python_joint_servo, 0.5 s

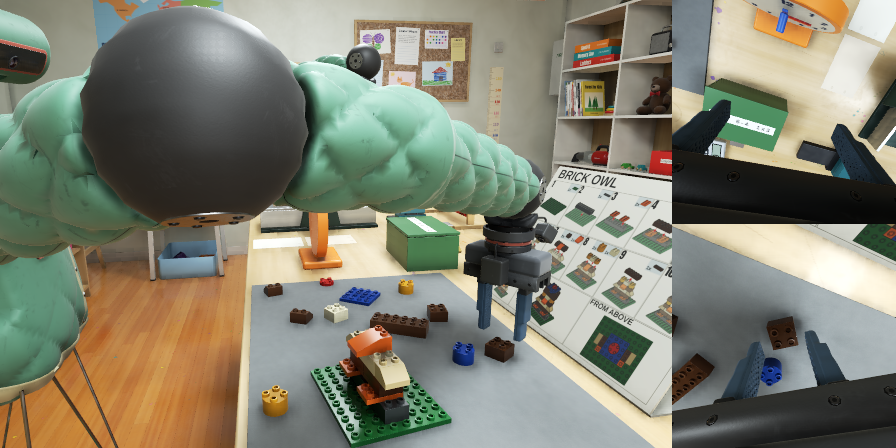R joints 114 48 -119 93 -75 78 10, 845 -346 58, 0 0 -100, 48 -88 0, 45. L joints 117 43 -99 89 -71 100 -134, 824 251 295, 0 0 -100, 0 100 0, 110. Torso joints 456. Camera 446 -894 358, 25 94 -22, 97 -26 -1
right.servo_j([1.985, 0.844, -2.081, 1.616, -1.313, 1.365, 0.182])
right.gripper.move(0.045)
left.servo_j([2.044, 0.746, -1.727, 1.554, -1.234, 1.739, -2.331])
left.gripper.move(0.110)
torso.move(0.456)

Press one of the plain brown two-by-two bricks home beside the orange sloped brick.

right.servo_j([1.948, 0.844, -2.085, 1.621, -1.338, 1.331, 0.191])
